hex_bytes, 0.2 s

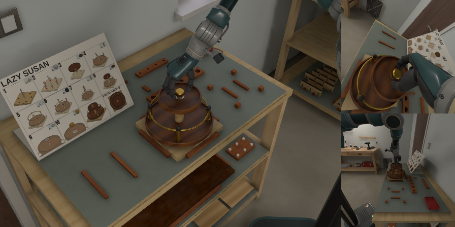R 31 868 987, 0 100 1, -90 0 -43, 43, tips 15 18 124, 24 76 126, 6 75 125, -10 40 66, -21 39 60. Base. Camera 1066, 0 70 71, 100 0 0

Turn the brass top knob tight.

800800800800800800A367FE83D8008007AA7F48007C1801800800800800800800800800800
